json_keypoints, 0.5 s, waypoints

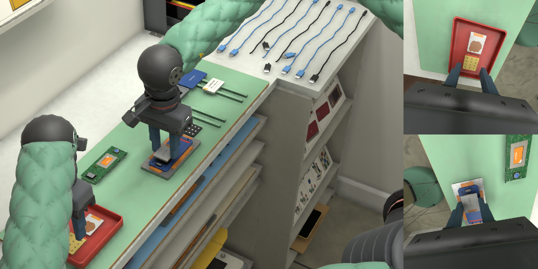R 624 186 47, 0 -1 -100, 98 21 0, 35. L 595 465 60, 0 0 -100, -98 -21 0, 43. Camera -62 828 901, 51 -56 -66, -74 -67 0
{"right": {"points": [624.6, 186.7, 166.9, 597.6, 180.3, 47.0, 651.2, 192.0, 46.8]}, "left": {"points": [594.6, 464.8, 179.7, 563.8, 458.0, 59.7, 625.4, 471.1, 59.7]}}

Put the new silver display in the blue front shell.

{"right": {"points": [624.1, 187.3, 160.8, 601.5, 182.4, 40.8, 647.4, 192.1, 40.9]}, "left": {"points": [594.1, 464.5, 180.1, 563.3, 457.7, 60.1, 624.9, 470.8, 60.1]}}
